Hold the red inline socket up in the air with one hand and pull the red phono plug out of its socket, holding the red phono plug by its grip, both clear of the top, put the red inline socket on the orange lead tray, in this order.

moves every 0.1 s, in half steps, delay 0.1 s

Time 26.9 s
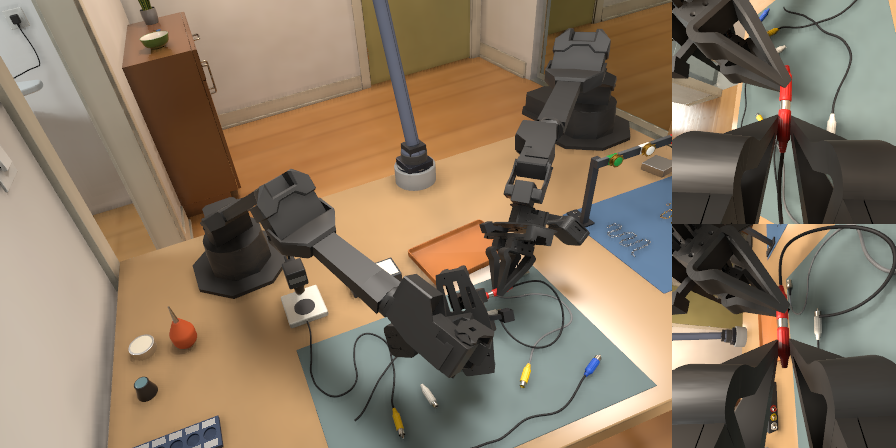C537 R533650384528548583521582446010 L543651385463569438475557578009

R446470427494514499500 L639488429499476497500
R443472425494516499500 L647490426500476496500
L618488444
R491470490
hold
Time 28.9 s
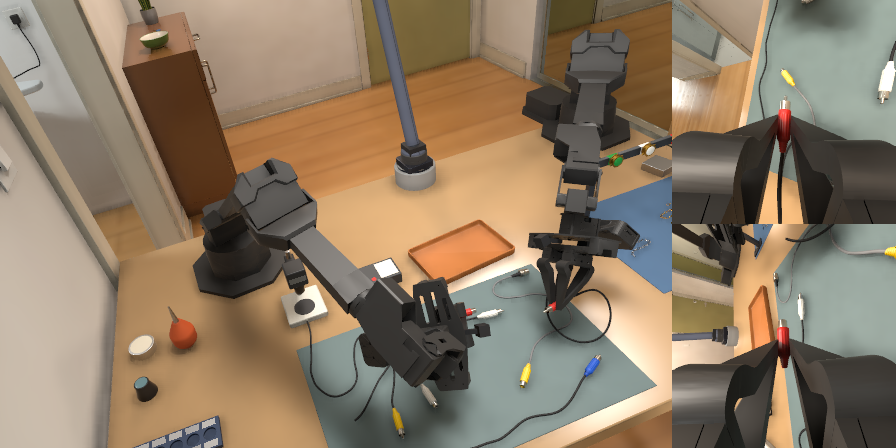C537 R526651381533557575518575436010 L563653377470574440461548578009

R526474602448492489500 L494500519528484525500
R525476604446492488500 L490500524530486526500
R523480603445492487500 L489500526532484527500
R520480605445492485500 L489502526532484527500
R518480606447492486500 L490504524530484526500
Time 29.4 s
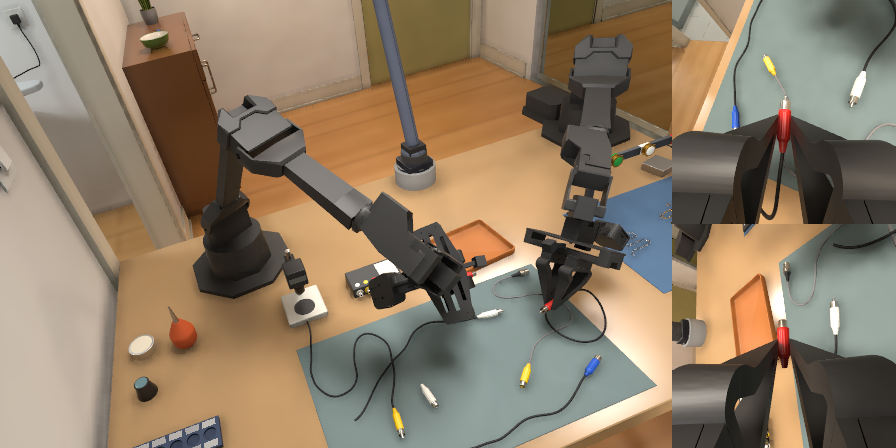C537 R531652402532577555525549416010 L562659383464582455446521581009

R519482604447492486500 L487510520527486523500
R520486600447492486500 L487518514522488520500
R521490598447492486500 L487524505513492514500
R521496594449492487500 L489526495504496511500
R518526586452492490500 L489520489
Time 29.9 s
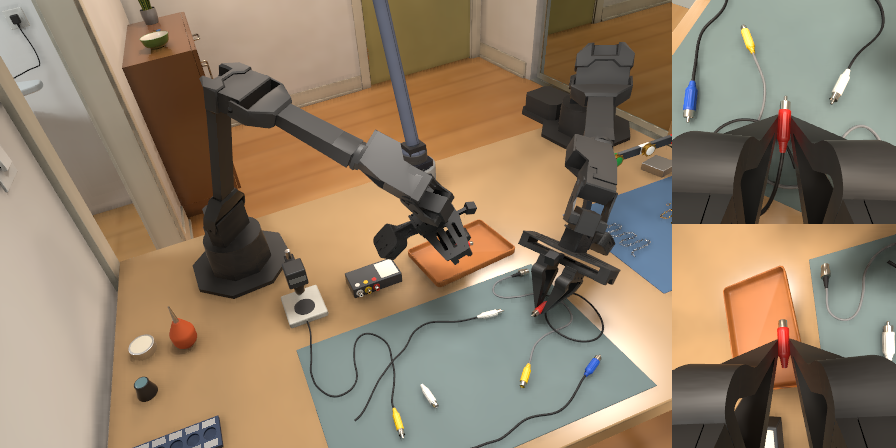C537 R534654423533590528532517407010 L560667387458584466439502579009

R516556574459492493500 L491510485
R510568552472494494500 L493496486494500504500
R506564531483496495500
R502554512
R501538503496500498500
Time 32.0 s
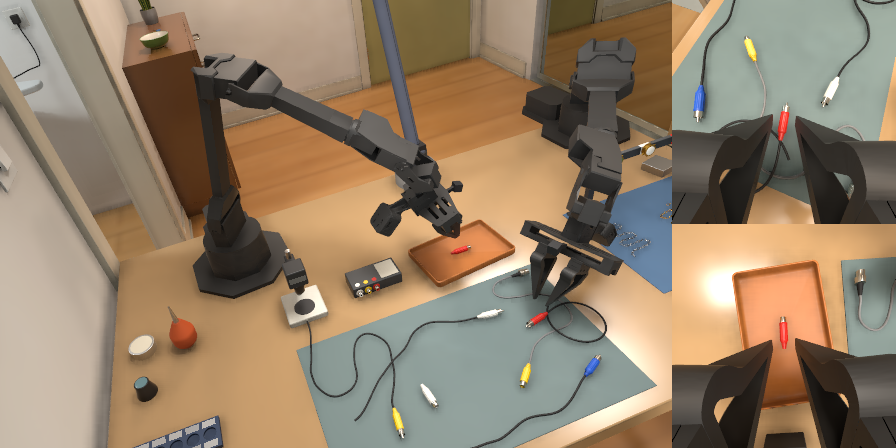C537 R532654432535593511536497407021 L562656388457584466439501579020

R491404490 L526386511
R497430492 L515412506
hold
L502444501
hold
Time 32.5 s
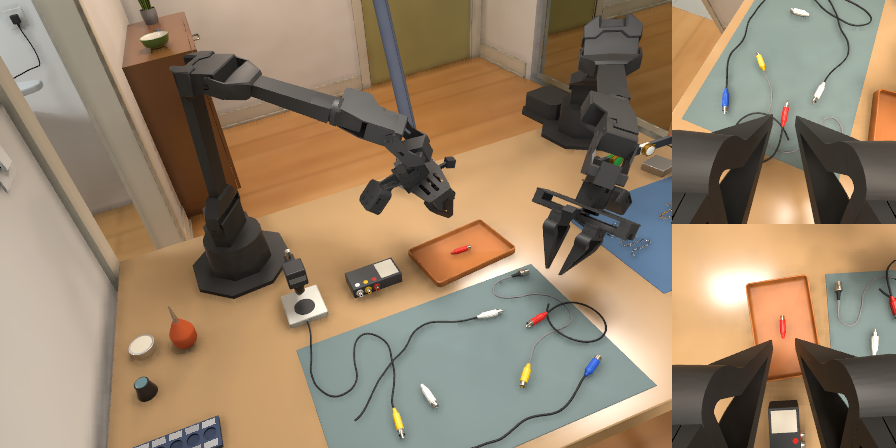C537 R529644431535593510536497407021 L565646390457584465439501579020

hold
hold
hold
hold
hold
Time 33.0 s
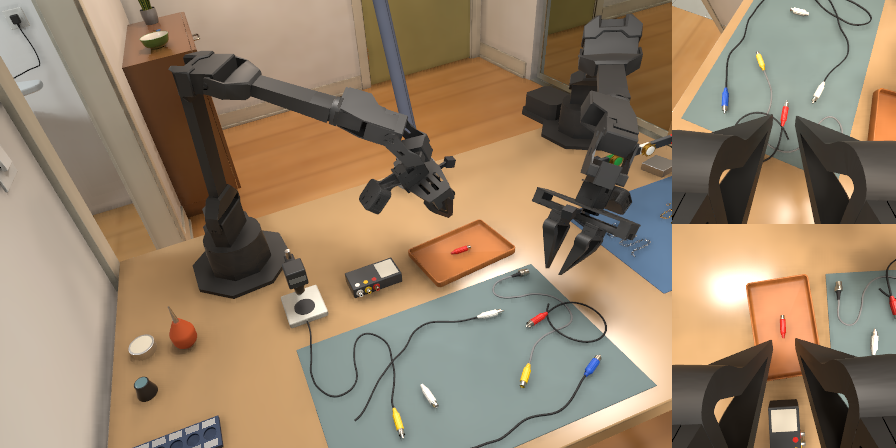C537 R529644431535593510536497407021 L565646390457584466439501579020

hold
hold
hold
hold
hold
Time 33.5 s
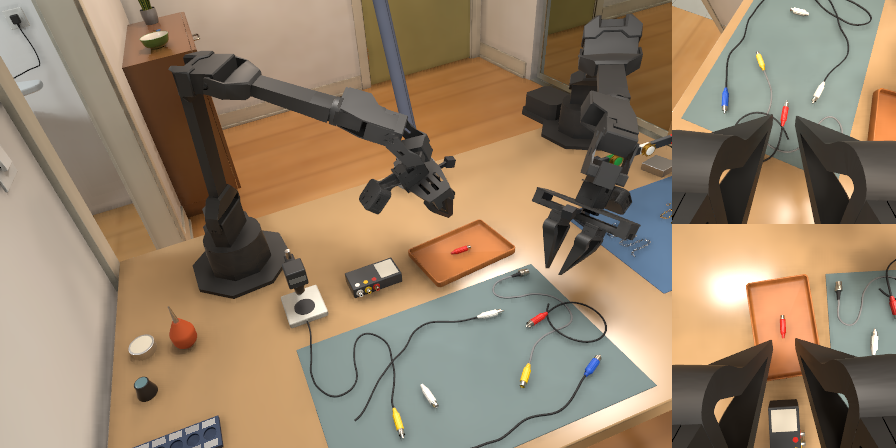C537 R529644431535593510536497407021 L565646390457584466439501579020

done
